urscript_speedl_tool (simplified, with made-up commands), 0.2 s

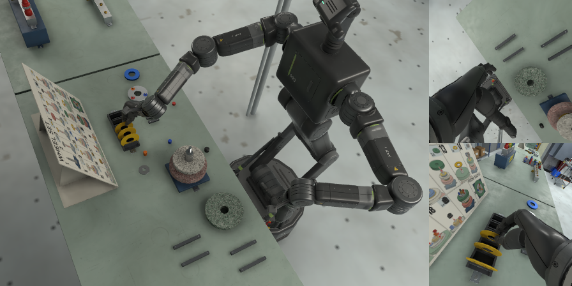R -211 1360 1005, -30 94 -16, -47 -1 88, 0, tips 15 41 124, 23 54 125, 7 54 126, -9 40 61, -21 40 55. L 319 1247 606, -43 65 62, -32 -76 57, 96, tips 15 31 111, 21 -125 111, 4 -125 113, -13 -125 109, -30 -120 89. Base. Camera 2294, 9 82 56, 99 -11 0

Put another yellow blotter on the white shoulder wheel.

right: speedl(in_tool([0.001, -0.001, -0.004, 0.00, 0.00, 0.00]), a=5)
right: rq_move(255)
right: set_thumb([0.000, 0.000, 0.000])
right: set_index([0.000, 0.000, 0.000])
right: set_middle([0.000, 0.000, 0.000])
right: set_ring([0.000, 0.000, -0.010])
right: set_little([-0.001, 0.005, -0.006])
left: speedl(in_tool([0.000, 0.000, 0.000, 0.00, 0.00, 0.00]), a=5)
left: rq_move(0)
left: set_thumb([0.000, 0.000, 0.000])
left: set_index([0.000, 0.000, 0.000])
left: set_middle([0.000, 0.000, 0.000])
left: set_ring([0.000, 0.000, 0.000])
left: set_little([0.000, 0.000, 0.000])
set_base([0.000, 0.000, 0.00])
